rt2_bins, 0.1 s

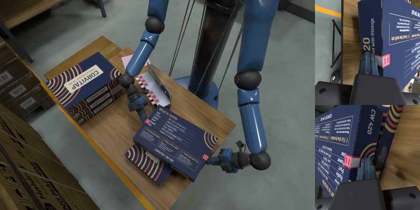R 544 81 770, 22 76 -61, 48 -63 -61, 0. L 481 439 774, 37 -61 -70, -10 -77 62, 0. Base. Camera 807 444 1694, -35 -36 -86, -70 71 -1

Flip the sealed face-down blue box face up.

0 131 119 133 131 136 130 255 130 119 133 119 134 126 255 128 128 128
